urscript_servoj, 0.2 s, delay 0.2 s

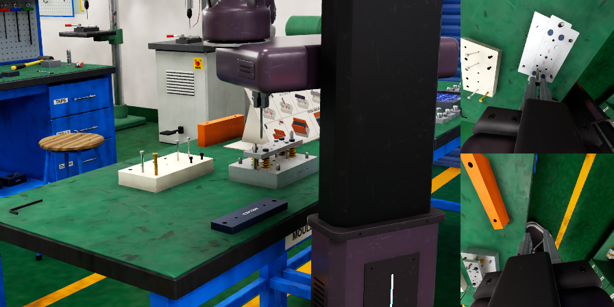R joints 45 33 35 91 1 20 -7, 329 -453 179, 1 0 -100, -63 -78 -1, 26. L joints -33 31 32 97 0 20 -16, 367 -14 198, 0 0 -100, -76 -65 0, 10. Torso joints 903. Base. Camera -1123 713 487, 89 -38 -25, -40 -92 -2
servoj([0.7781, 0.5839, 0.6089, 1.5957, 0.0183, 0.3485, -0.1146]) # right
rq_move(185) # right
servoj([-0.5838, 0.5371, 0.5652, 1.6852, -0.0079, 0.3486, -0.2742]) # left
rq_move(229) # left
set_torso([0.903])
set_base([0.000, 0.000, 0.0000])

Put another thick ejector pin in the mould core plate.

servoj([0.7787, 0.5852, 0.6084, 1.5943, 0.0192, 0.3494, -0.1160]) # right
servoj([-0.5753, 0.5821, 0.5846, 1.6609, 0.0198, 0.2995, -0.3095]) # left
rq_move(255) # left
set_base([0.000, 0.000, -0.0004])
